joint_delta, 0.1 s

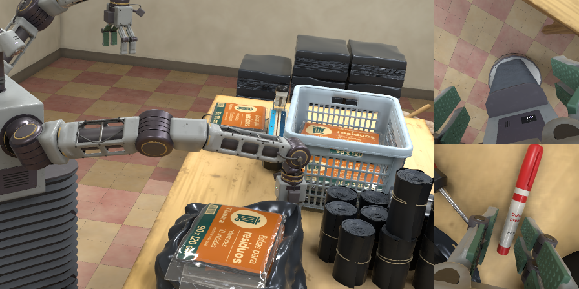R joints -64 136 18 35 144 -79 -87, 640 -693 824, 1 -1 -100, 87 -50 1, 35. L joints 138 13 -90 74 -46 111 -110, 428 -35 1214, 0 0 -100, 0 -100 0, 112. Torso joints 146. Camera -542 -1803 1713, 58 72 -38, 80 -60 8

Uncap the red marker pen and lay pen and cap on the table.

R503500498504500501501500 L501501499500501500499500 T498
